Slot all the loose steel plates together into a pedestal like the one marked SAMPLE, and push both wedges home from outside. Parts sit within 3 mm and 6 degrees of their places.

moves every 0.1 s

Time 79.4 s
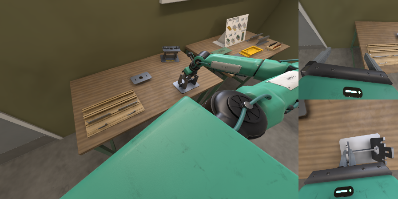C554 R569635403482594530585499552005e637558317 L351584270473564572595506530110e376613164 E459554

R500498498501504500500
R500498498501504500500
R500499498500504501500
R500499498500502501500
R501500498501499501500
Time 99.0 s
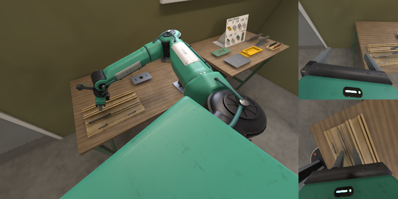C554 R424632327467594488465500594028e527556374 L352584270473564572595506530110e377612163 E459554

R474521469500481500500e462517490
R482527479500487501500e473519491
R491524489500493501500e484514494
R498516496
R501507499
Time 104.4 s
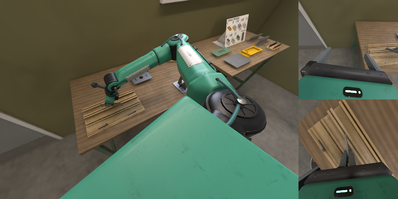C554 R437639342465594498495500600004e538560375 L352584270474564573595505530110e377612163 E459554

R539489539500524500500e545491502
R540489538500525500500e543495499
R540489537500525500500e541495497
R541490536500524500500e540496495
R543490535500524499500e540494494
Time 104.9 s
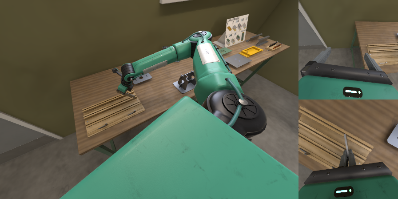C554 R458634363468594514541500591004e562557374 L352584270474564572595505530110e377612163 E459554

R543489533500525499500e539495492
R544489531500525500500e538496490
R545489529500524500500
R546490527500524500500
R546489526500525500500
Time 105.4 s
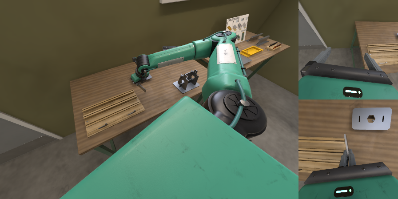C554 R482628380477594527578500563004e584555368 L352584270474564572595506530110e377612163 E459554

R547489524500525500500
R549489522500524499500e532496485
R550489520500524499500e530496483
R550488519500525500500e529498481
R551489516500525500500e529500480
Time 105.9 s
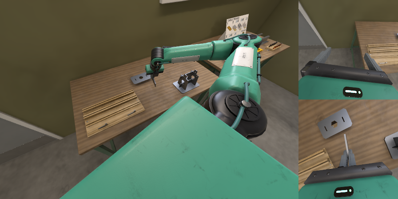C554 R509623392492594534598500521004e603554358 L352584270473564572595506530110e377612163 E459554

R552489515500524500500e527500479
R553489513500524500500
R553489511500525499500
R554489509500525499500
R554489508500524500500
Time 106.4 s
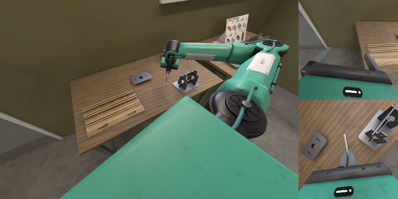C554 R538618399509594534597500475004e618554345 L352584270473564572595506530110e377612163 E459554

R555489506500524500500
R555489504500524500500
R554490503500524500500e517506476
R554490503500524499500
R554490503500523499500
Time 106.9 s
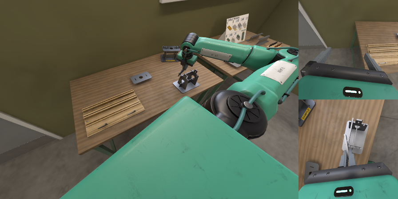C554 R568612402523594527576500434004e629556331 L351583270473564572595506530110e376612164 E459554

R554493502500523500500
R550505502500522500500e509504483
R544517502500520500500
R527526501500512500500
R511529499500505499500
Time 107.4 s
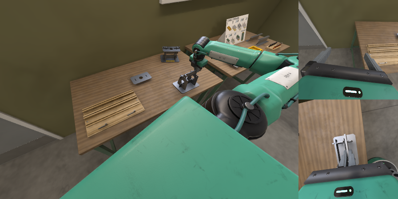C554 R589621404530594518551500414004e634558323 L351584270473564572595506530110e376613163 E459554

R502522499
R500513499
R500506498
hold
hold
hold
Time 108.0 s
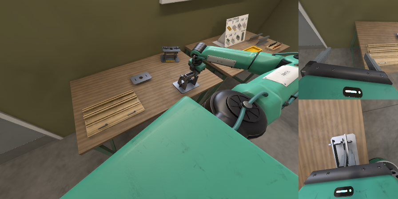C554 R590627404531593518550500413004e633557324 L351584270473564572595506530110e376613163 E459554

hold
hold
R499498498
R498498498
R498498498
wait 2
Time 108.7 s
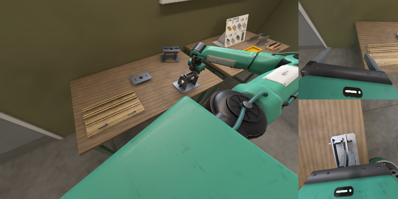C554 R589627404531593518550500414004e633557325 L351584270473564572595506530110e376613163 E459554

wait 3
R500499498
R501501497501501501500
R501504497
R500506498500500500500
R500508499
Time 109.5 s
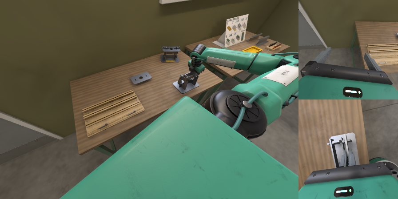C554 R589629403530594518550501413004e633557324 L351584270473564572595506530110e376613163 E459554

R500508499
R500506499
R499505499
R500506498
R500507498
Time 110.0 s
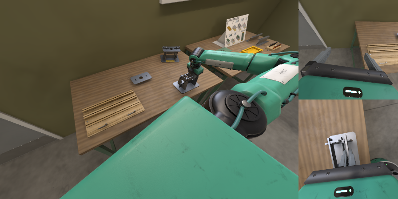C554 R589634403531593518550501413004e633556326 L351584270473564572595506530110e376613163 E459554

R501507498e499504501
R501505498
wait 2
R500499498
hold
R500499498500500500518
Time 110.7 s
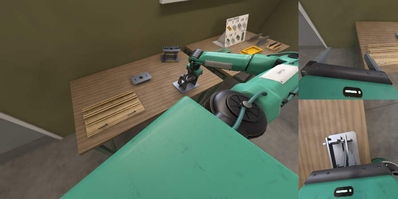C554 R589636403531593518550501413004e632557326 L351584270473564572595506530110e376612163 E459554

hold
hold
hold
hold
hold
R501493499
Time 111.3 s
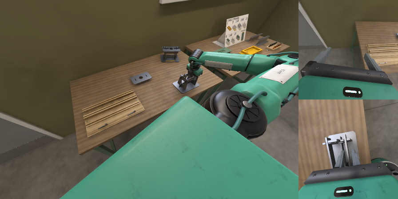C554 R589636403531593518550500413022e632557326 L351584270473564572595506530110e376612163 E459554

R501486499
R500474498
R497466499
R483467502
R467474505
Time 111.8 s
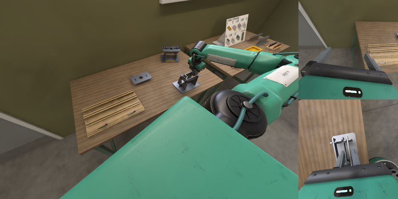C554 R586623404530594518550501413022e632557326 L351584270473564572595506530110e376612164 E459554

R455487508500501499500
R450498509500501499540
R448503508500500499540
R447503508500500500540
R448503508500501500540
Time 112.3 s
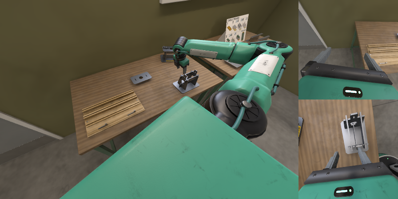C554 R559621408532593518549500413070e618554345 L351584270473564572595506530110e376612163 E459554

R448503508500501500539
R448503509e459495534 Le499500501
R447503508
R448502509501500500500
R448504508
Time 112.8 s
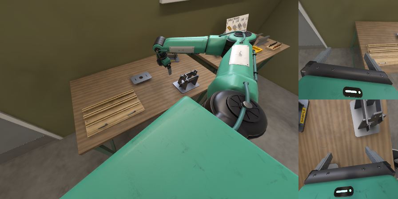C554 R533623413532593518548500412109e595552363 L352584270473564572595506530110e376612163 E459554

R448503508
R448503508500500500500
R448503509
R448504509501501500500e447502515
R450508508e444503513
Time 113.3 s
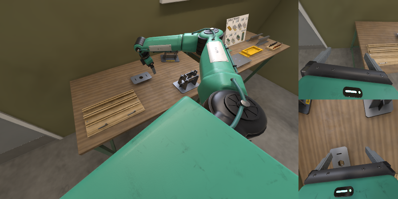C554 R502626418533593518547500412109e569554373 L352584270473564572595506530110e377612163 E459554

R452514508501500500500
R463522506
R475527504
R489523502500500500500
R497516501
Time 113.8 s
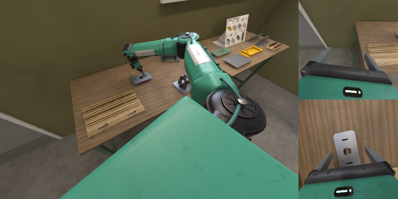C554 R484638421534592518547500412109e549559375 L352584270473564572595505530110e377612163 E459554

R500507500
hold
R501499499
hold
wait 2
R502499499
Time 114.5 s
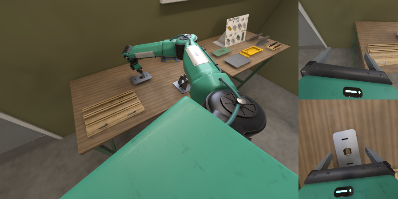C554 R484640421534592518547500412109e548560375 L352584270473564572595506530110e377612163 E459554

hold
hold
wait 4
R500504501501499500500
R499509502
R498518503500498499500
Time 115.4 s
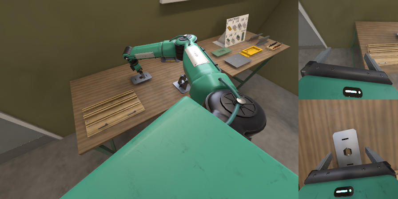C554 R484642422534592519548500412109e547561375 L352584270473564572595506530110e377612163 E459554

R497524504500498499500
R498525502
R500521501
R501516499
R501510499
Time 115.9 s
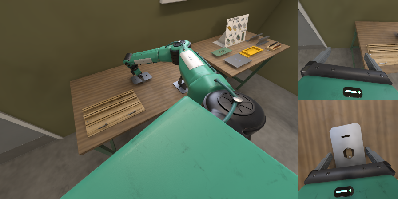C554 R483654423534592519549500413109e543567374 L352584270473564572595506530110e377612163 E459554

R501505499
hold
hold
R501498499500499500460
R501498499500499500460
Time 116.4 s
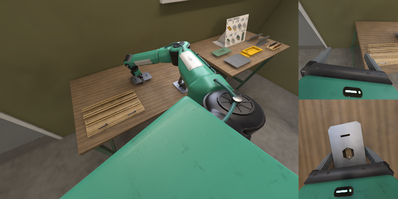C554 R483655423534592520550500413099e542568374 L352584270473564572595506530110e377612163 E459554

R501499500500500500460
R501499500500500500490
R501498500500500500490
R501493499500500500490
R501487499
R500482499
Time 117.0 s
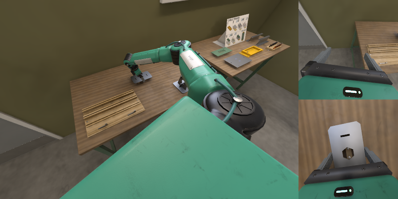C554 R483653423534592519550500413099e543567374 L352584270473564572595506530110e377612162 E459554

R500482498
R500486498
hold
hold
hold
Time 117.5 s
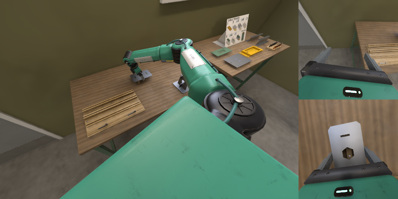C554 R483649423534592519550500413100e544565374 L352584270473564572595506530110e377612163 E459554

R505495498
R512492497
R523488495e522491500
R533485493e532488499
R542482492e540488497
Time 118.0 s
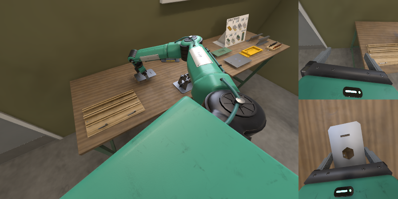C554 R494645421534592520550500414100e555562375 L352584270474564572595505530110e377612163 E459554

R547479491e546488494
R548479491e545488492
R548479491
R549479491
R549478490
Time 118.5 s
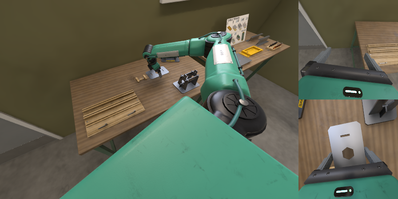C554 R521635417534592519550500414100e581556369 L352584270473564572595506530110e377612163 E459554

R549478490501501500500
R548479491
R549479491500500500500
R548478491
R548479490
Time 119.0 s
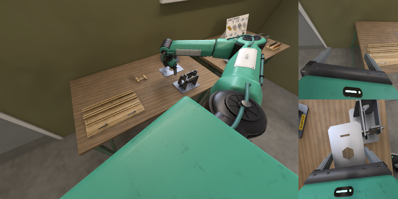C554 R547625413533592520550501413100e605554356 L352584270473564572595506530110e376612163 E459554

R548479490
R548478490
R548480490
R549484490
R547491491e524507468
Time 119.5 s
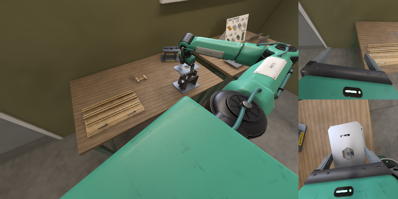C554 R574616409533592520550500413100e624555338 L351584270473564572595506530110e376612163 E459554

R537506492
R524518495
R511519497
R503512498
R499504497
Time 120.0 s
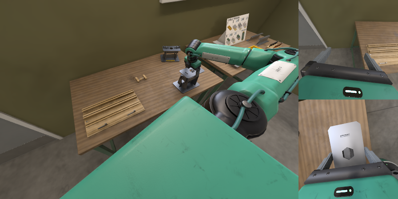C554 R583624408534592519550500413100e629556331 L351583270473564572595506530110e376612163 E459554

hold
R500496498
hold
hold
hold
R498496498
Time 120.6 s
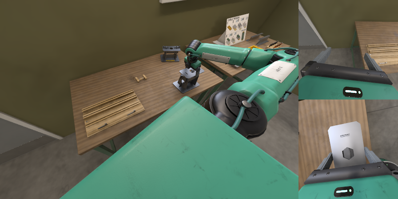C554 R583624408534592519550500413100e629556331 L351583270473564572595506530110e376612163 E459554

hold
R498496498
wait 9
R500496498
hold
R500497498
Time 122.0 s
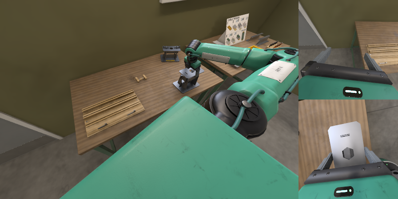C554 R583624408534592519550500413100e629556331 L351583270473564572595506530110e376612163 E459554

hold
hold
R499498497
R498500497
R498501497
R499501498
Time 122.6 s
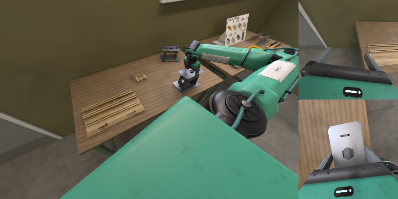C554 R582625407534592519550500413100e629555331 L351583270473564572595506530110e376612163 E459554

hold
R501498499
R502497499
R502497499
R502497500
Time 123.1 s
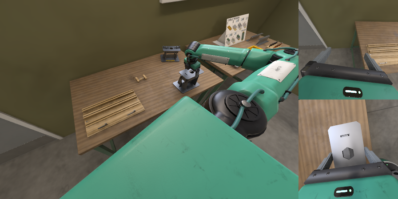C554 R583626407534592519550500413100e629555331 L351583270473564572595506530110e376612163 E459554

R502497500
hold
R501497499501501500500
R501497499
R501498499
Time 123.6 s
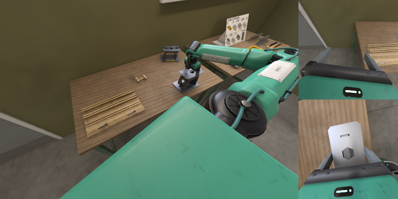C554 R584626408533592520549501413100e629555331 L351583270473564572595506530110e376612163 E459554

hold
R500499498
R498500497
R498500497
hold
R500500498
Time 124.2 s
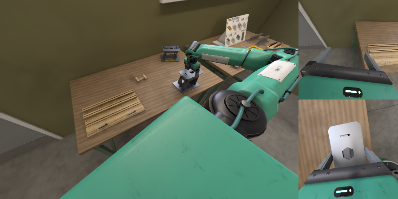C554 R583626408533592519549501413100e629555331 L351583270473564572595506530110e376612164 E459554

hold
hold
R500498498
R499497497
R498497497
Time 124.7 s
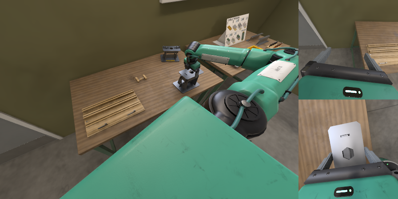C554 R582626407533592519549501413100e629555331 L351583270473564572595506530110e376612163 E459554

R497497497
R497497497
R497497497
R497497497
hold
R498497497
R499498498
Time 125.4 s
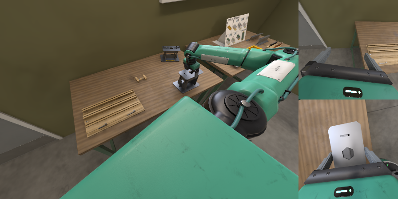C554 R582626407534592520549501413100e629555331 L351583270473564572595506530110e376612163 E459554

R501498499
R502499499
R502498499
hold
hold
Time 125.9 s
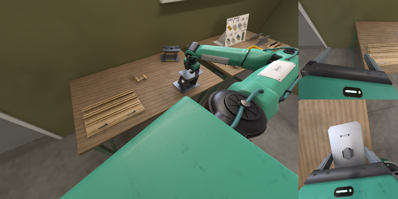C554 R583627407534592520550501413100e629555331 L351583270473564572595506530110e376612163 E459554

R500498498
hold
R500501498
R500504498
R501506497
R501505498
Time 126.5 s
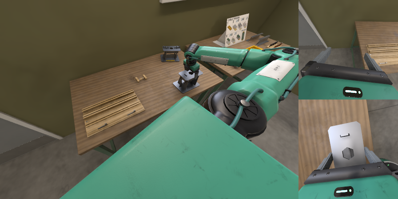C554 R583629407533592520549501413100e629555331 L351583270473564572595506530110e376612163 E459554

R500505497
R500504497
R500502498
R500501498
hold
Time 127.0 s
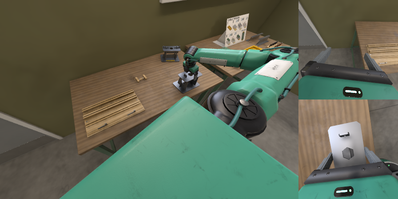C554 R583633408534592520550501413100e628555332 L351583270473564572595506530110e376612163 E459554

hold
R500499498500500501510
hold
hold
R500499499
